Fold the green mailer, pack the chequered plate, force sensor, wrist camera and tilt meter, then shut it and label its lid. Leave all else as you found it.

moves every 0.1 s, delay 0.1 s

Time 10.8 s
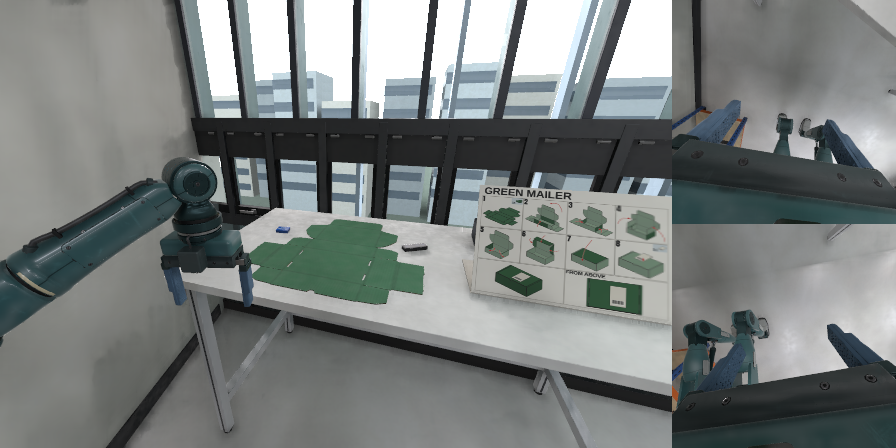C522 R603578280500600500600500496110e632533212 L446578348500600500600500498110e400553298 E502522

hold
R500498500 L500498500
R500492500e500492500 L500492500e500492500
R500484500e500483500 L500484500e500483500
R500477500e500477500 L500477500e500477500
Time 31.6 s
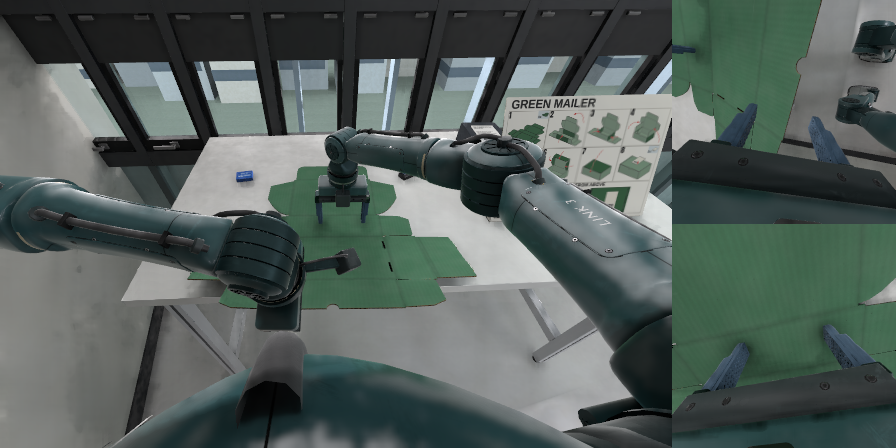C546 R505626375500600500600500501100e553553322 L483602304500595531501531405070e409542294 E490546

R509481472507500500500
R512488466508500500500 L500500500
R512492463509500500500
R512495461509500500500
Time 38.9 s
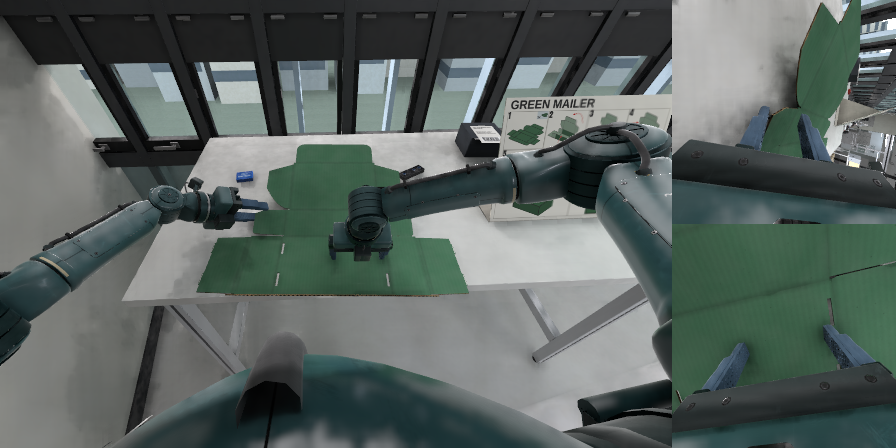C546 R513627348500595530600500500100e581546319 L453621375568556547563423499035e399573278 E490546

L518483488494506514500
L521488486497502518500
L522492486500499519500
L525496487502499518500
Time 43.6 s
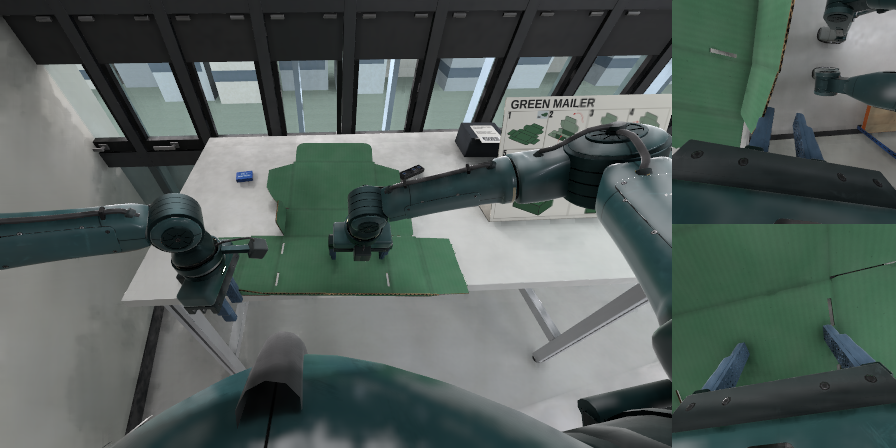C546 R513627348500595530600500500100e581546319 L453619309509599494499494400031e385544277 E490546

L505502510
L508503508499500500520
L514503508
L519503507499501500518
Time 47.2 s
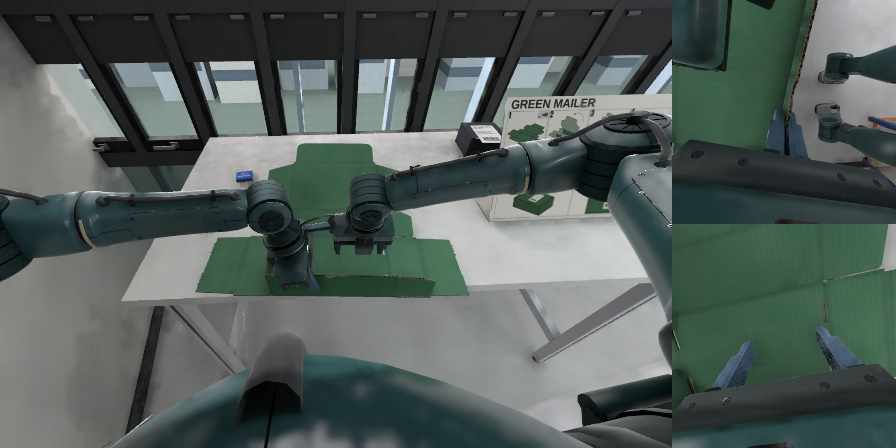C546 R514618346500596529600500501078e584542318 L489619321524597500499500400002e408551293 E490546

R516475488494501500477
R519479486493501500500
R520481485493501500480
R521484481492501501500
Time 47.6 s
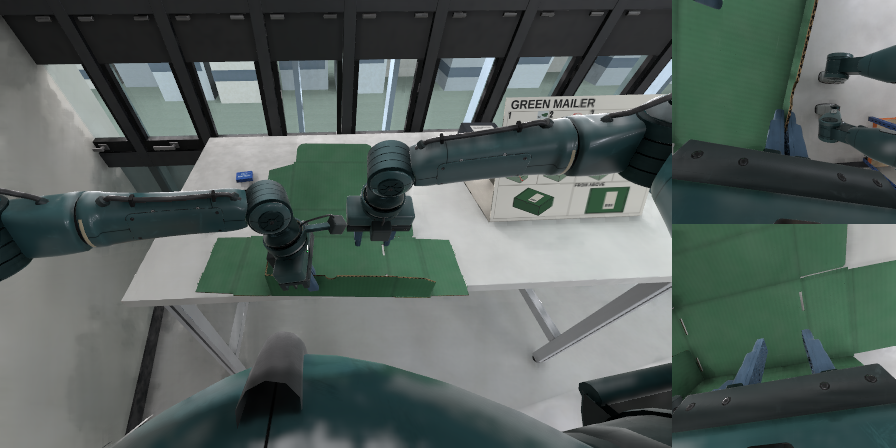C546 R520606341500598521600500500046e592536315 L489619321524597500500500400002e408551293 E490546

R521487477491500502480
R523493469490500505500
R525499463489500507483
R526504458488499508500
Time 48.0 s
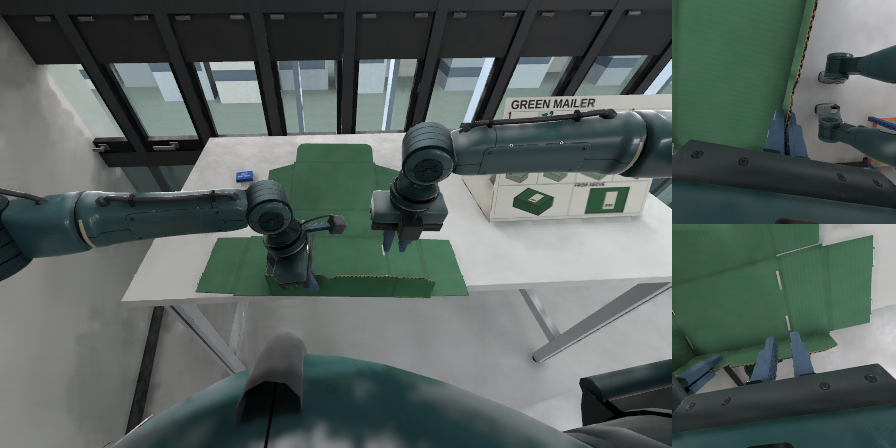C546 R529601331496600509600505499017e603534307 L489619320524597500500500400002e408551293 E490546

R523510459488499508492e533507466
R514524470490500504500e516508482 Le501497501
R506537485493500498500
R505537501497499496500
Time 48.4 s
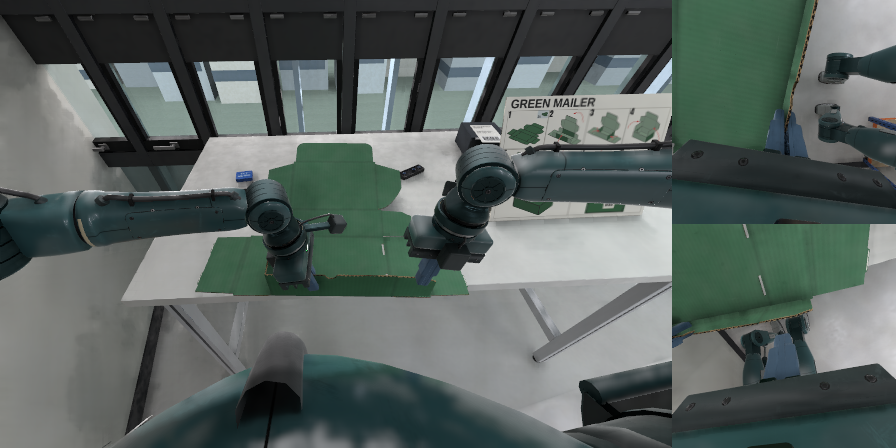C546 R538605315485599493599515498000e616537295 L489619321524597500500500400002e407550293 E490546

R507527515500500497500
R506514527504500498500
R501504535506500498500
R491500536507500498500
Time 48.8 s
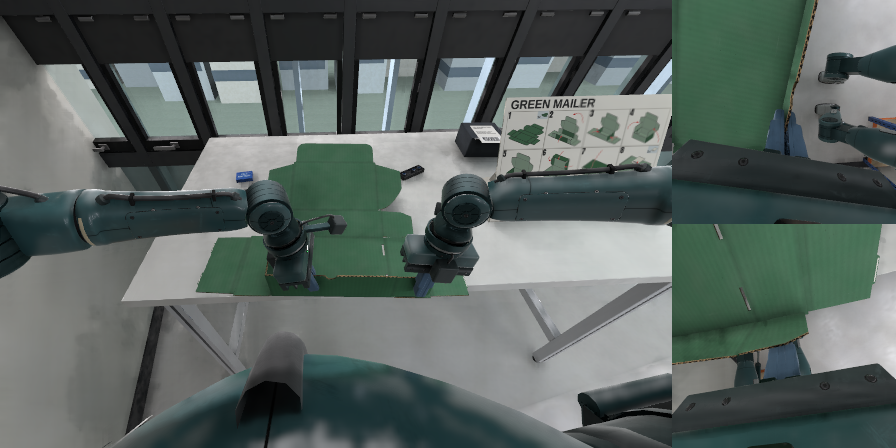C546 R541618320490599492600510499000e613542298 L489619321524597500500500400002e408550293 E490546

R481499533506501498500e477497522
R471500524503501500500
R466499514501500503500
R464500502501500506500
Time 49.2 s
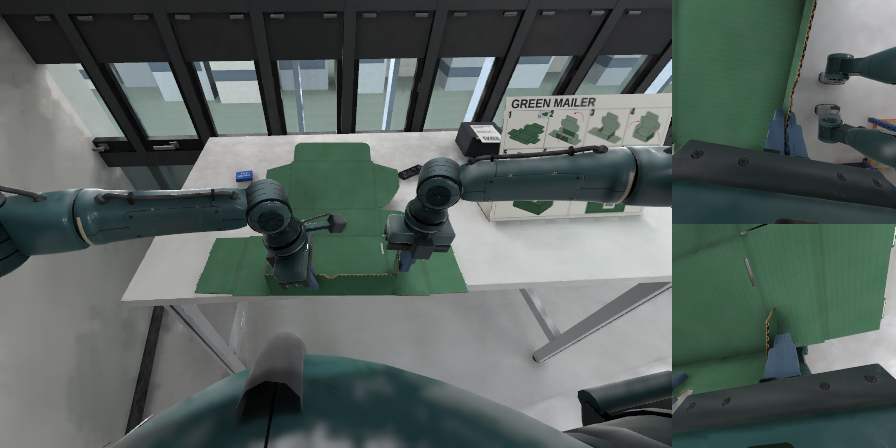C546 R534617333492600499600508499000e604541306 L489619321524597500500500400003e408550293 E490546

R463500492501500507500
R467500482500500508500
R474500478500500507500
R486500484500500504500
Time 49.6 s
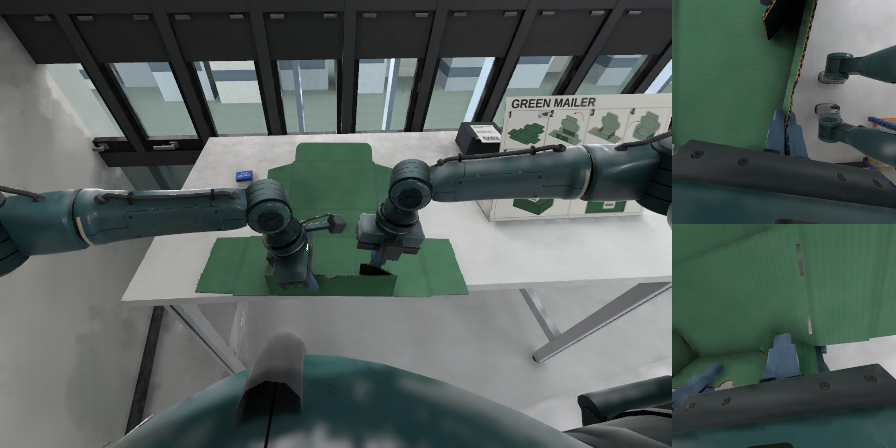C546 R519617331483599500599517499000e598543311 L489619320524597500500500400003e408550293 E490546

R496498496
R504487510503500500500e505489498
R511475520507501500500
R520469524509501504500
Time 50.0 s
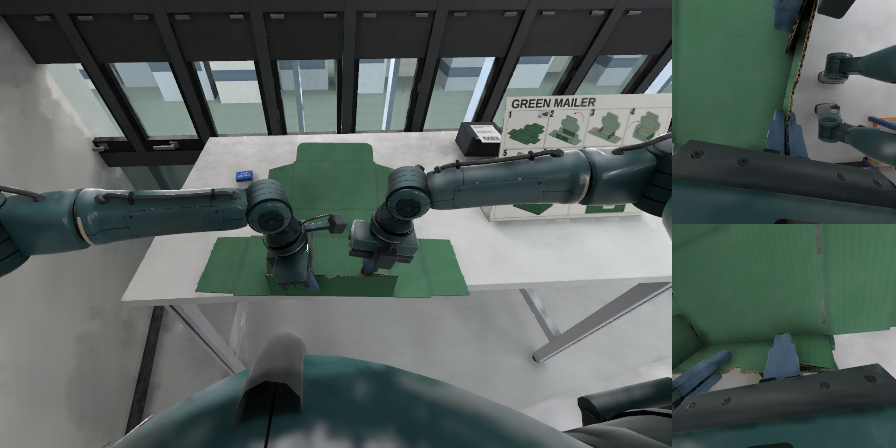C546 R516615328480598502598520499000e597543311 L489619320524597500499500400002e408550293 E490546

R528470526508501508514
R534478529508500511509
R536489531509500512522
R538499533509501511500
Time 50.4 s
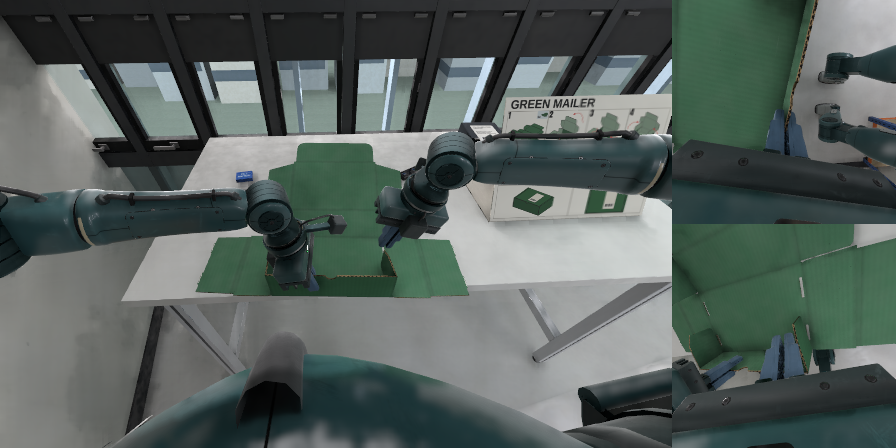C546 R527603339470594514595530501008e610539301 L489619321524597500499500400002e408550293 E490546

R537505534509501510520
R536510535509502511500
R533513537509503513507
R525517540509507515500e504508493
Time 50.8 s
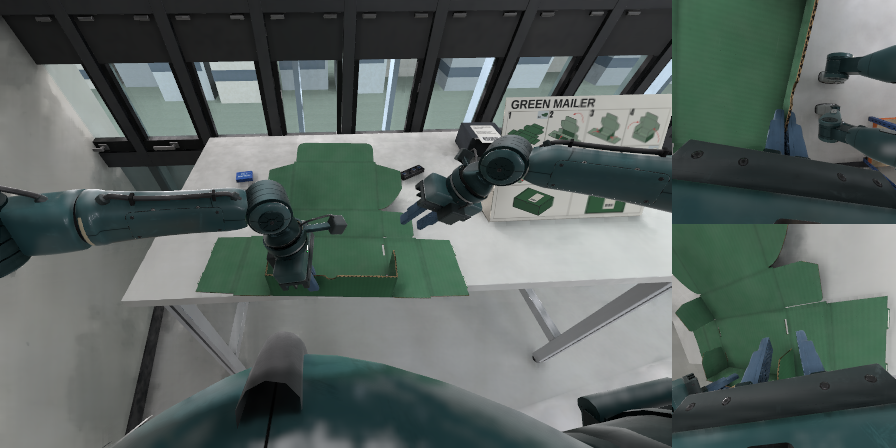C546 R543604354455585527589545505033e620542289 L489619321524597500499500400002e408550293 E490546

R516522542509510517500
R508524540509512518500
R504522534507511516500
R502514521504507510500
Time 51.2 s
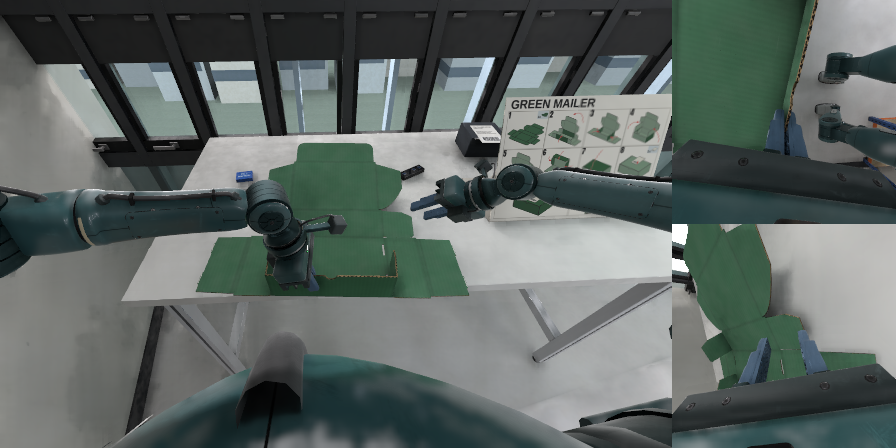C546 R551613371442568544576564502038e620548288 L489619320524597500499500400002e408550293 E490546

R500505508502503504503
hold
hold
hold
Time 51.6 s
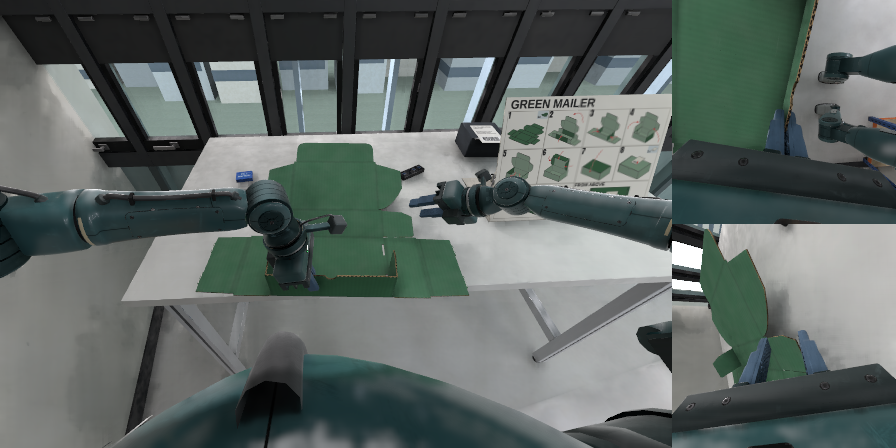C546 R552616377439561551570571499038e619553289 L489619321524597500499500400002e408550293 E490546

hold
hold
hold
hold
R495509498500500505500
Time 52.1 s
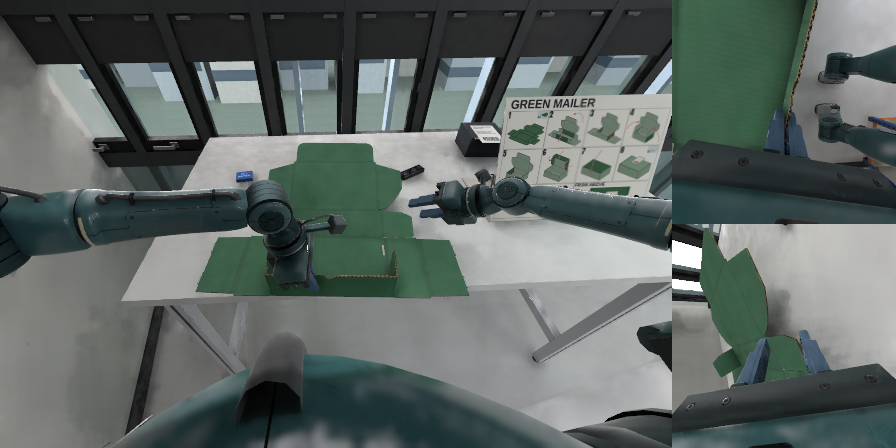C546 R552616377439561551570571499041e619553289 L489619321524597500499500400002e408550293 E490546

R490517497500501509500
R485515497500501508500
R482503499500500505496
R481493497496496501500
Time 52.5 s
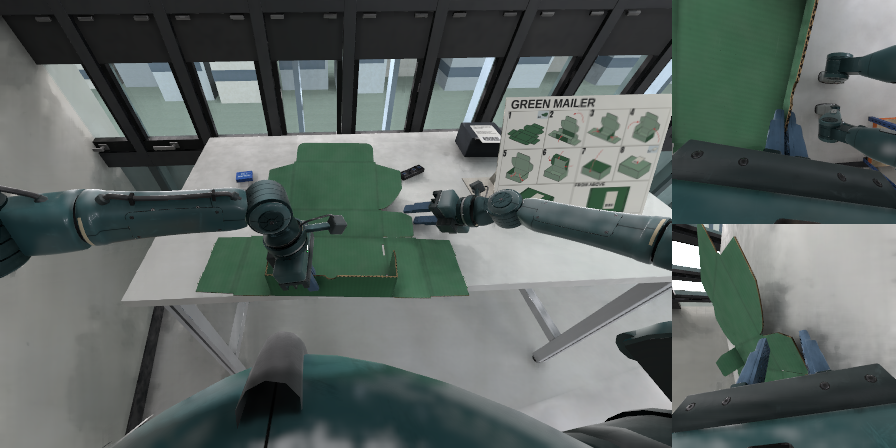C546 R548621376434555551564577499041e617559289 L489619320524597500499500400002e408550293 E490546

R482486494493492497493
R481482490492492490500
R480482486494494484500e494462518
R477486485497497481500e489460521
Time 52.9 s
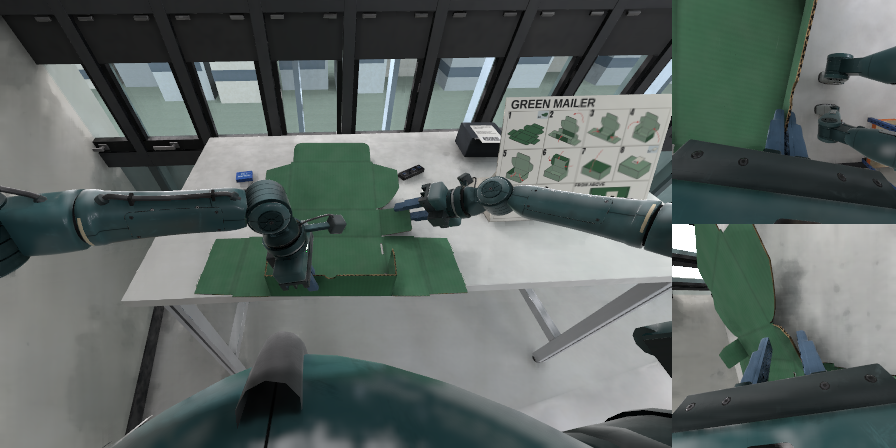C546 R540616373433562541568574498034e615554293 L489619321524597500501500400003e407550293 E490546

R475493485499500480500
R472501486501502481500
R471502489504502483500
R469507491505502486500
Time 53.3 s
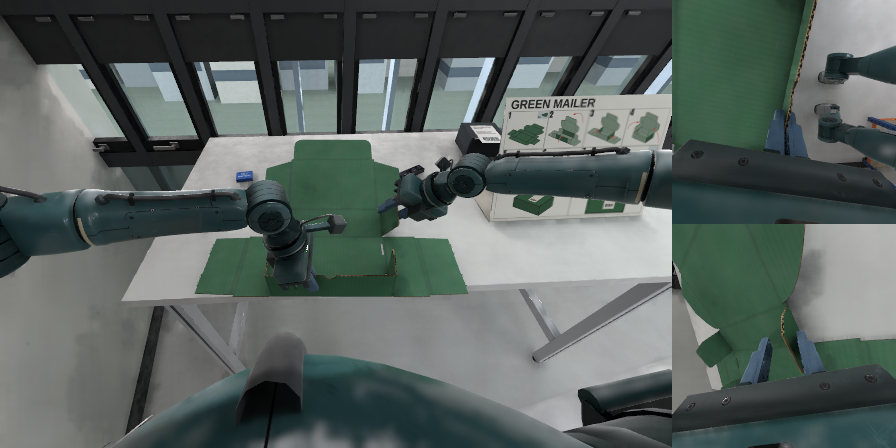C546 R530612368453579539585552498034e609540302 L489619320524597500500500400003e408550293 E490546

R469512495505503489500
R472519499504503492500
R476522502504502495500
R486516502
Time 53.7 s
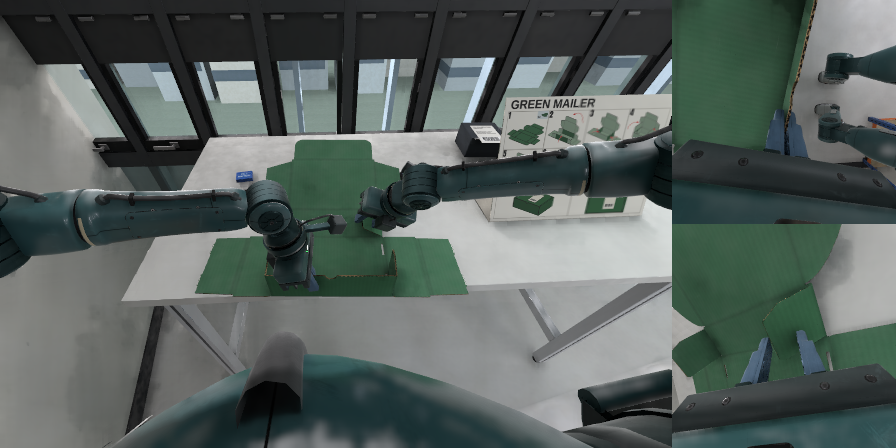C546 R517617365468583546593536498034e597541312 L489619321524597500500500400003e408550293 E490546

R495507501501500499500
hold
hold
hold
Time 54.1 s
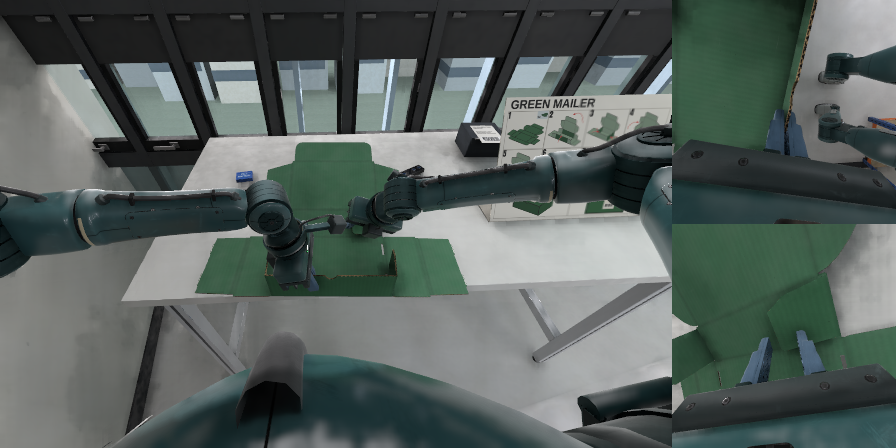C546 R513621366471583548594534498034e592545314 L489619321524597500500500400002e408550293 E490546

R500498499e501495500
R500485497e504487499
R500470494
R500463493
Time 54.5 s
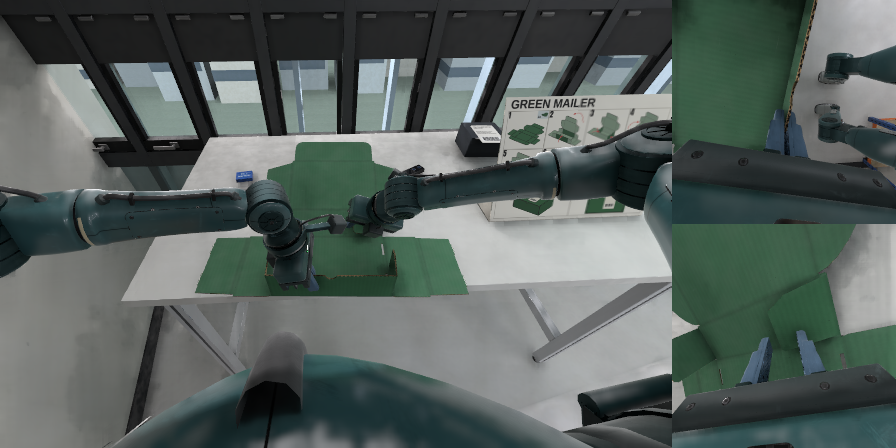C546 R513619365471583548594534498034e592542314 L489619321524597500500500400002e408550293 E490546

R501463493499500500507
R504473498492502505500 L500501498500498500500
R507484504485505511518 L500500496500496500500
R511486510478508517500e517506489 L500500496499494500500
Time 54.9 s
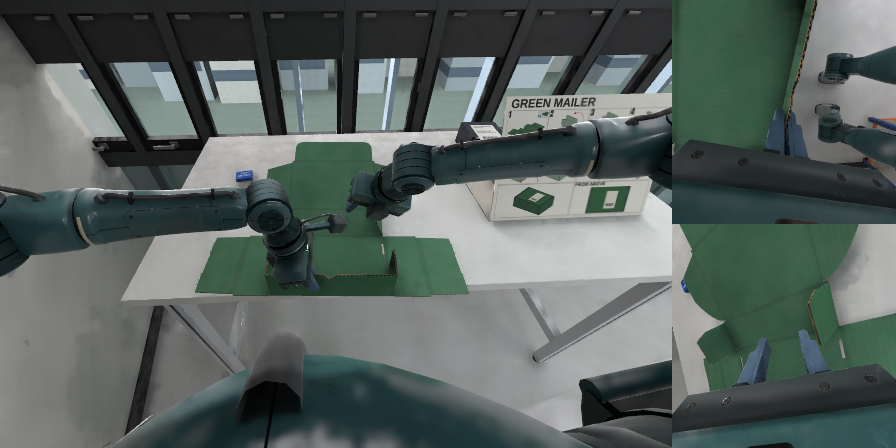C546 R514604363469584545593537496041e597535312 L489619320524597501501500400002e408550293 E490546

R513482513473510522514e516514490 L500501496499494500500
R515480513470510525500 L500501495500494500500
R514478513469511526514 L500501496500494500500
R509482509468512524500 L500500497499496500500
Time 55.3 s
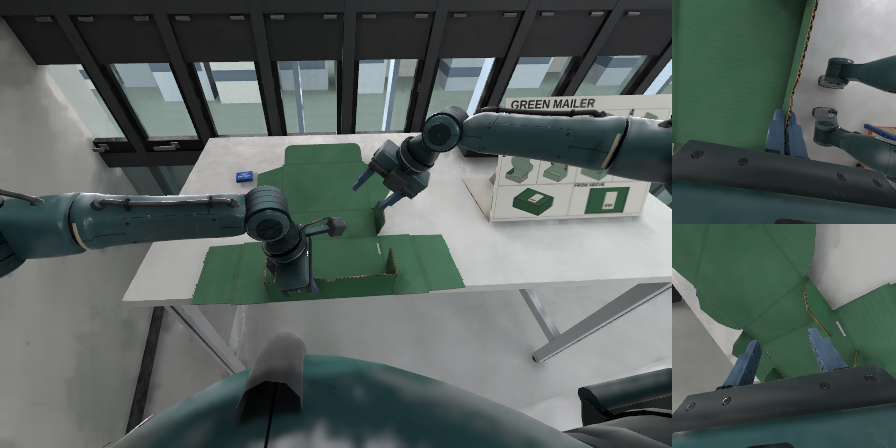C546 R520597368448583519576556466064e603540308 L489620318524597503509501400002e407550293 E490546

R503488504467513522512
R495497498466514520500
R489503493465515517511
R487506490465515516500
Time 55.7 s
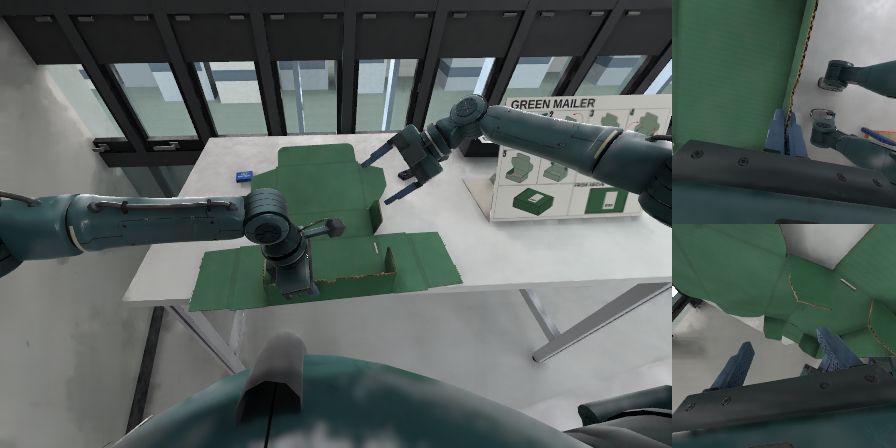C546 R522592370423564495547550428085e601547308 L489619318524597503513500401002e406550292 E490546

R487507490466515515511e495531497
R488507492466515515500e496539492
R489506493467514515506e496541488
R491504495472512512500e496535488
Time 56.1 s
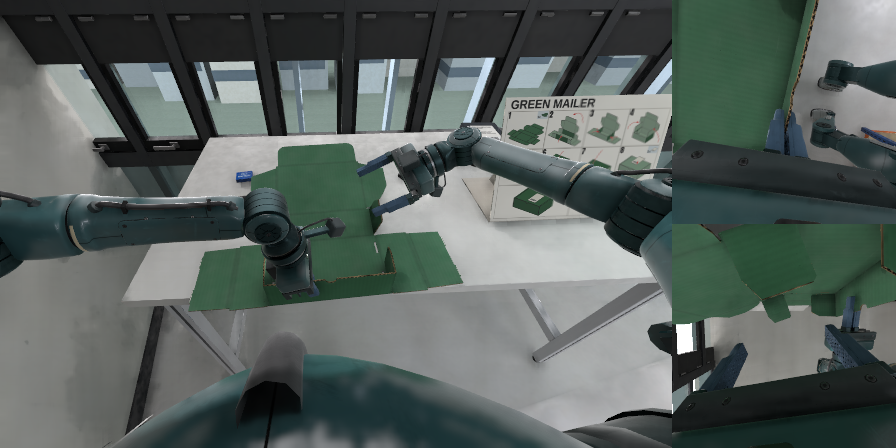C546 R516595366409539487520513403105e598560307 L489619318524597503513500401002e406550293 E490546

R493504496478510509500e497528488
R496502498488505506500e498516492
hold
hold
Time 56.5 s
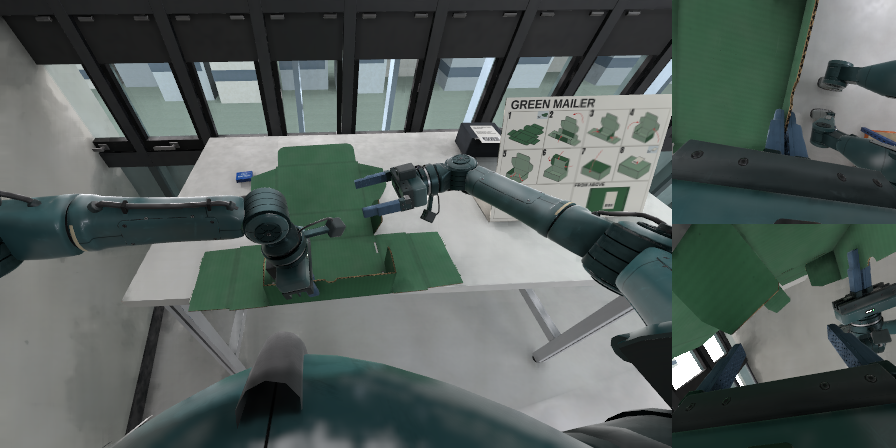C546 R513597364403522490506483402110e597571303 L489619318524597503513500401002e406550293 E490546

hold
hold
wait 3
R499512500500501500500
R498524500e490516497
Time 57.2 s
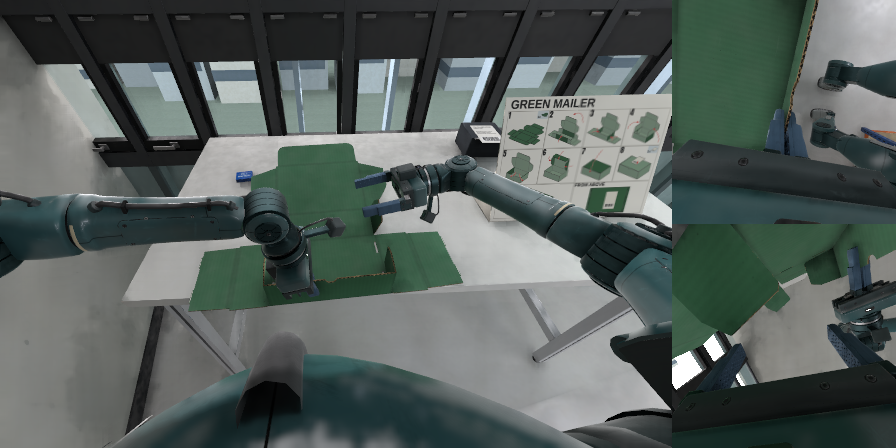C546 R513596364403521490507483402110e597571303 L489619318524597503513500401002e406550292 E490546

R497529500e487519497
R497526498
R499515491500500501500
R501504483501501502500e511510484
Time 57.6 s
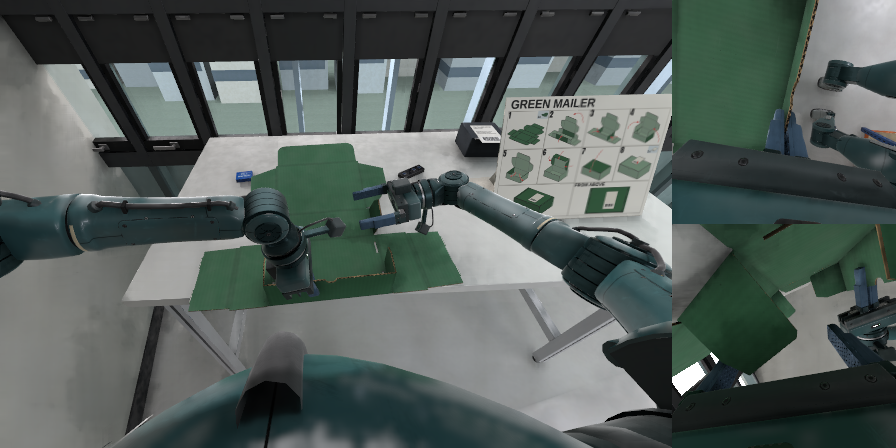C546 R513607364403521491506483402110e593578301 L489619318524597503513500401002e406550292 E490546

R503497479502501502500e516509481
R503498477502500502500 L500500501
R502501476504500502500
R502505475506500501495
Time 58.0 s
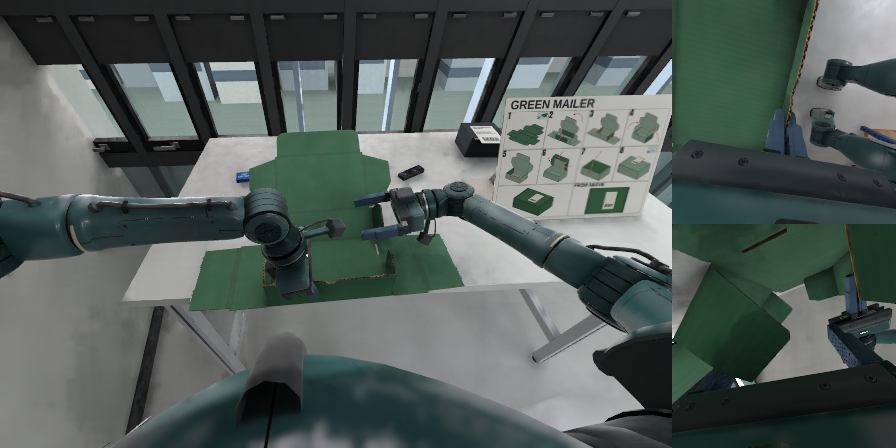C546 R513606357402518492505488401110e599581295 L489619317524597502511499401003e406550293 E490546

R503508475506500501500
R503510476505499501483
R503510480502499501500
R502509484499500500480
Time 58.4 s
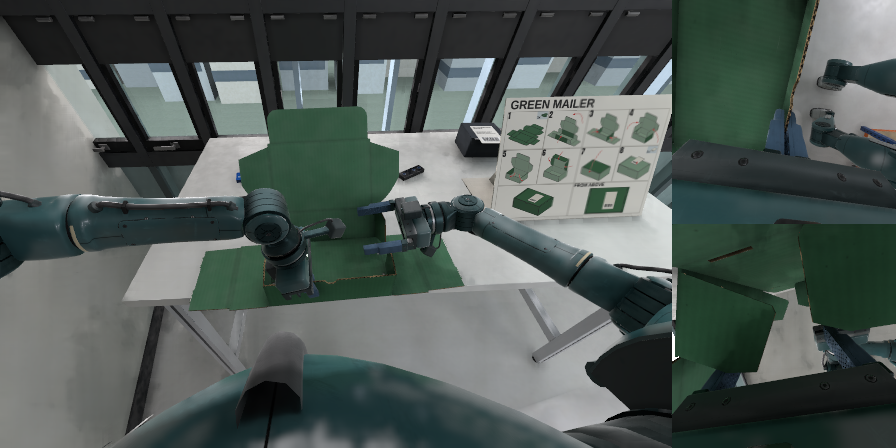C546 R514606348402518495505501400097e605582288 L489619317524597502512500401003e406550293 E490546

R501509491
R500508495498500501480
R500508498
R499508498 L500499502501498500514
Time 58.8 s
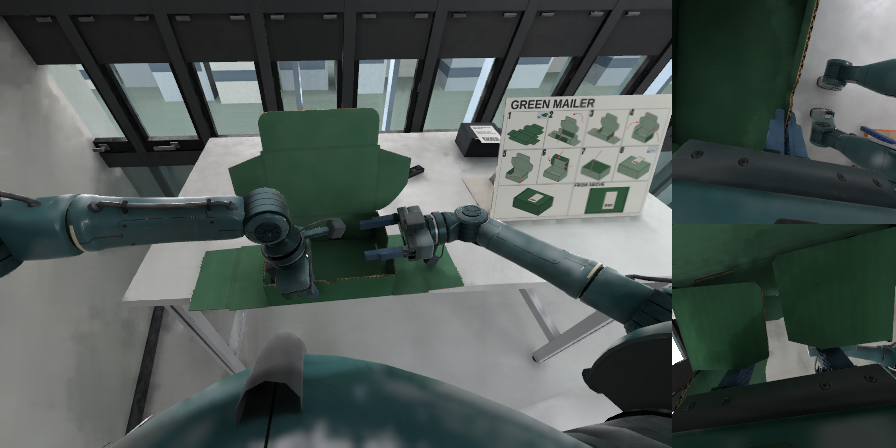C546 R515609344402518495505502400068e607582284 L489619317524597502512499401003e406550293 E490546

R500507499 L500498502501498500508
R500507499 L500498501500499500519
L500498500
R500507500497499500491 L499495500499500500512
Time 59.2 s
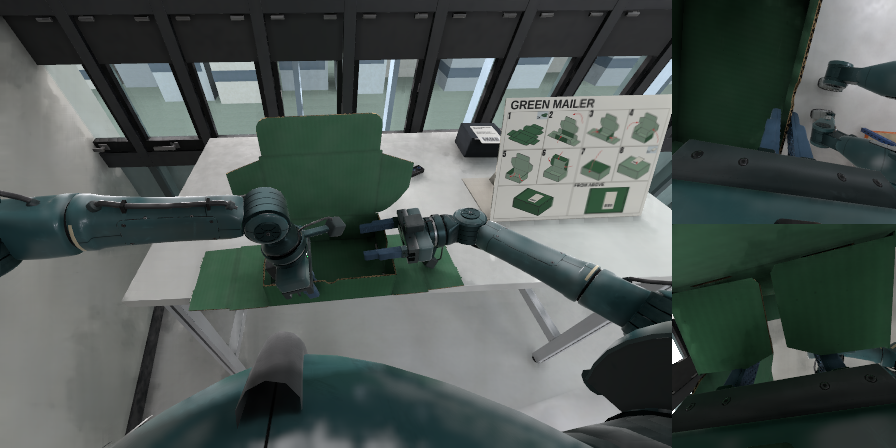C546 R515610344402517495505502400062e607583284 L489619318524597503513500401011e406550293 E490546

R497507500 L493481500498499500500
R494507501498500500487 L486468501496496500500
R493508501 L476464504493491498500
R493508501 L466469507490485496496
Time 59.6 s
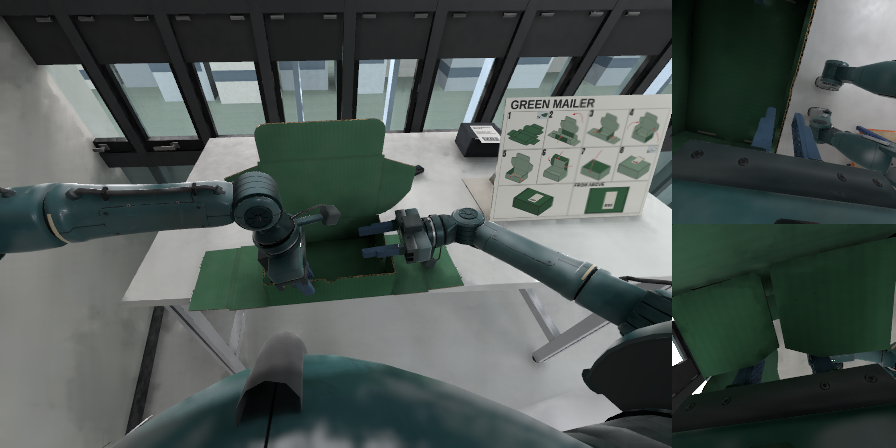C546 R514610344402517495505501400045e606583285 L486611318524597501515497401023e403546292 E490546

R495507500 L458479512488479494500e468491477
R497507500 L453488515487475493494
L451494513487473491500
L451497509489472490500
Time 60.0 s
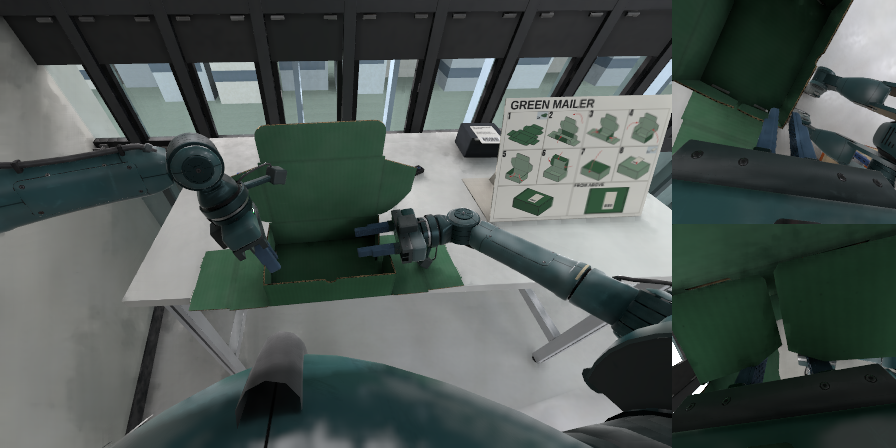C546 R512611344402517495505502400044e605584285 L469601322533594494542480411016e390543282 E490546

L451501504492472487500
L452504499496473485495
L451507495498473484500
L452508493499473483500
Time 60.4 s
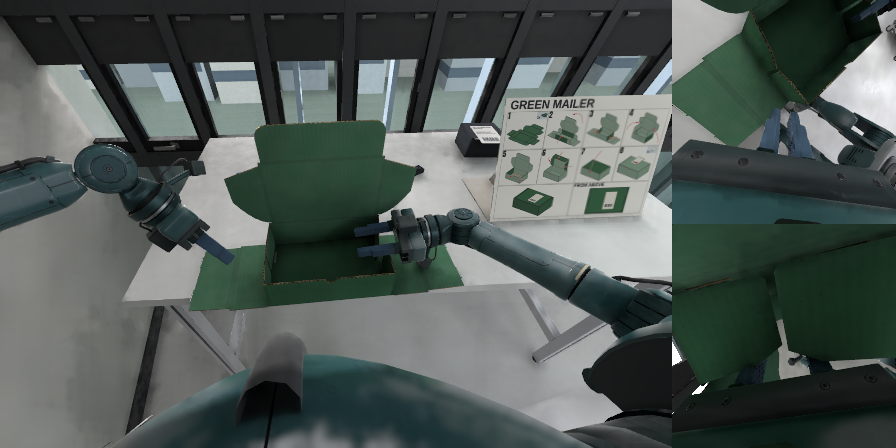C546 R512611344402517495505502400044e605584285 L448601323552586501568460438011e376547263 E490546

L453511492498472482500
L455515490497472483497
L461524487495471484500
L467531485493471484500
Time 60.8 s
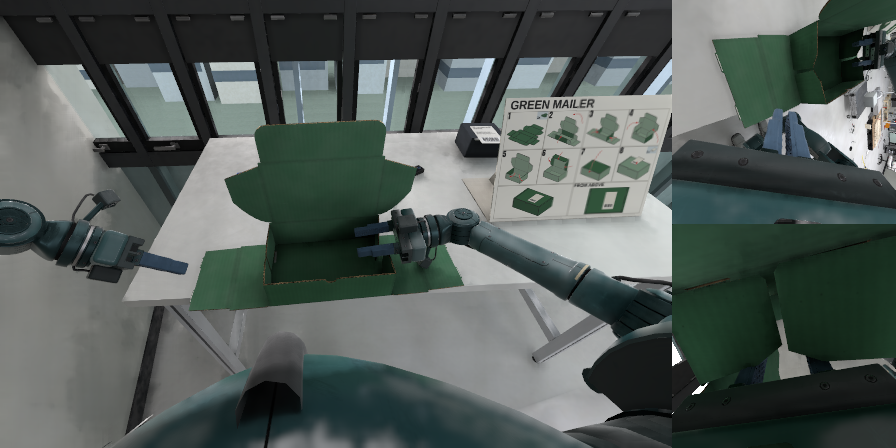C546 R512611344402517495505502400044e605584285 L428606319567571523574440470005e367548238 E490546

L474533486493475486500
L479529488494479489500
L488518492496487494500
L496507497498495498504
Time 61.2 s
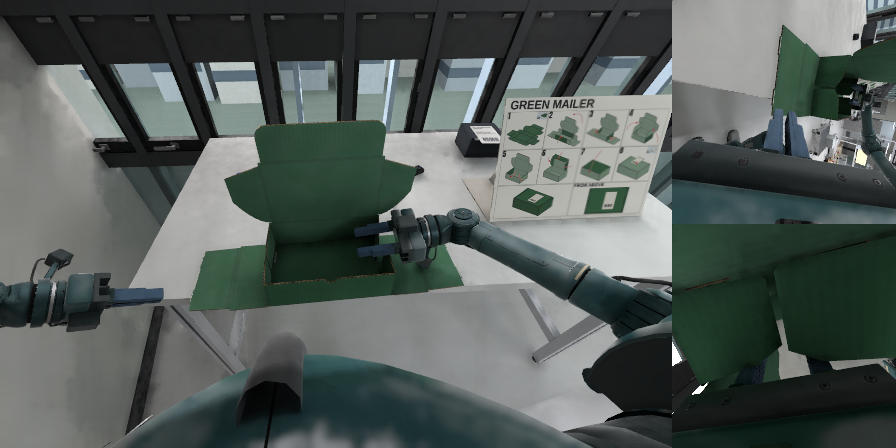C546 R512611344402517495505502400044e605584285 L416618313567560543566425503005e366548225 E490546

L500501501499500500504
hold
L501500501500500500500
hold
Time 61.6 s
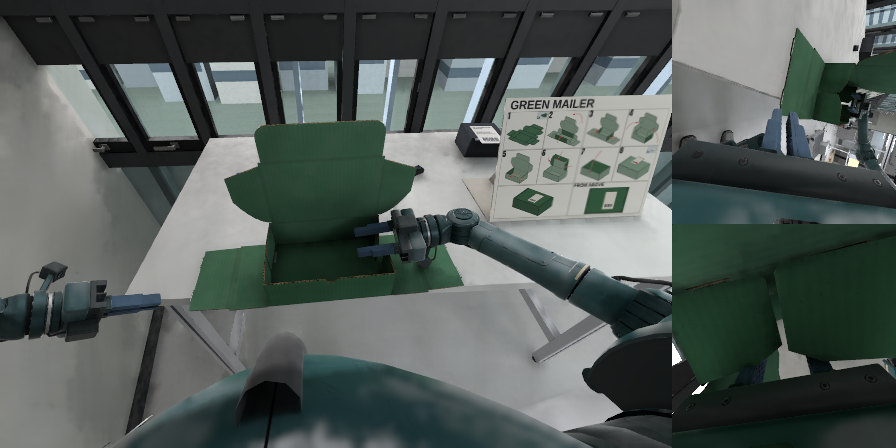C546 R512611344402517495505502400044e605584285 L415620312566560545564424507008e366548225 E490546

hold
hold
L500501501500500500503
R500506500498500500516 L500503501500500500503
R500504500 L502513501500501500497
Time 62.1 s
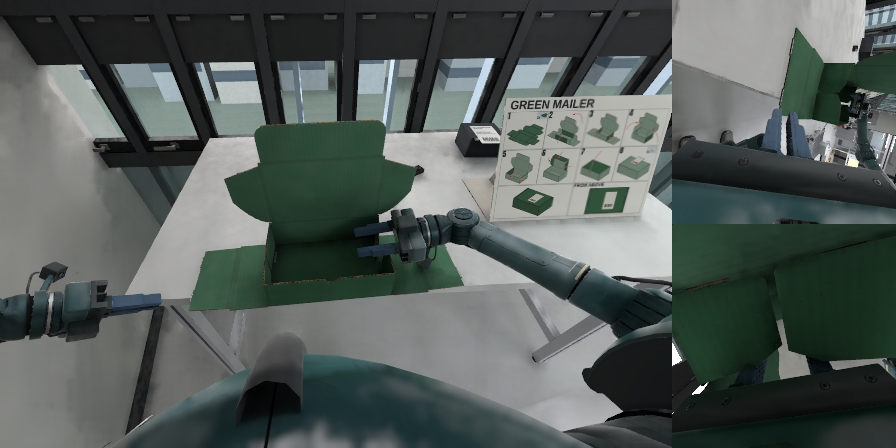C546 R512611344402517495505502400044e605584285 L415620312566560545564423507010e366548225 E490546

R500503500 L505525501e501508511
R501505500 L507531502
L507530503
L510527502
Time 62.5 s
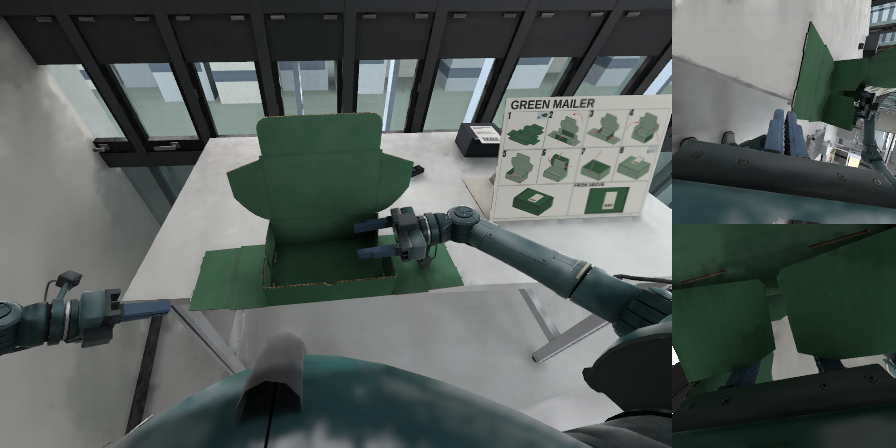C546 R511609344402518495505502400060e605584286 L417628312567559545564423506004e367551229 E490546

L514520502
L519511502e504514505
L521502502e503511501
L517489501
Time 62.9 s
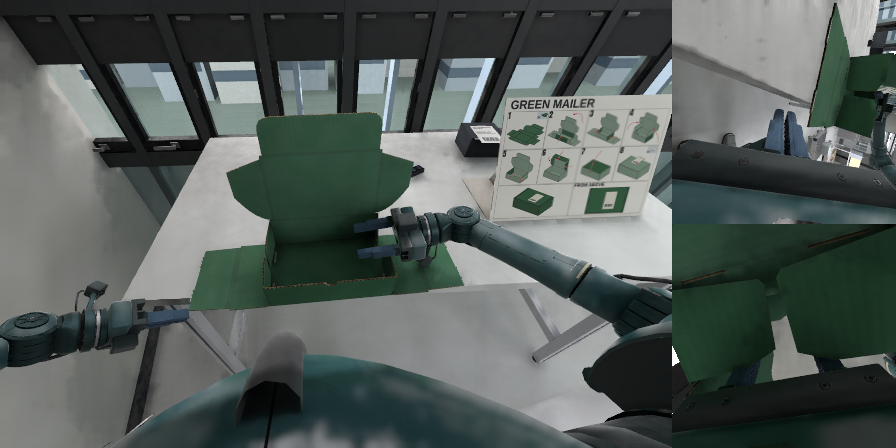C546 R511609344402518495506501400060e605584286 L423637313567559545564423506004e369558232 E490546

L512480502
L506473501
L504472502499501500500
L502477512499502499500
